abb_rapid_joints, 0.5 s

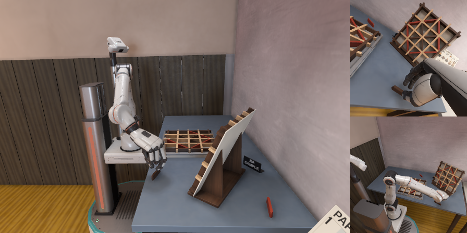R joints 79 2 116 33 58 -104, 293 -454 60, 7 -2 -100, 94 -33 7, 14, tips 21 49 177, 34 84 178, 9 84 178, -14 57 94, -30 55 84. Torso joints 350. Base. Camera 428 -1278 554, -4 96 -29, 100 3 -3
MoveAbsJ [79.0,2.3,116.3,33.1,57.6,-103.8], vmax, fine, tool0;
g_MoveTo 13.6;
Set_thumb [21.4,48.7,176.5];
Set_index [34.1,83.6,177.7];
Set_middle [9.2,83.6,177.8];
Set_ring [-14.0,57.3,93.9];
Set_little [-30.5,55.3,84.4];
Set_torso [350.1];
Set_base [0.0,0.0,0.0];

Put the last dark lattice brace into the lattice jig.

MoveAbsJ [78.8,3.0,117.2,34.4,56.1,-104.8], vmax, fine, tool0;
g_MoveTo 13.4;
Set_thumb [21.4,49.1,176.4];
Set_index [34.0,82.9,177.7];
Set_middle [9.2,83.3,177.8];
Set_ring [-14.1,57.3,94.0];
Set_little [-30.2,55.4,84.4];
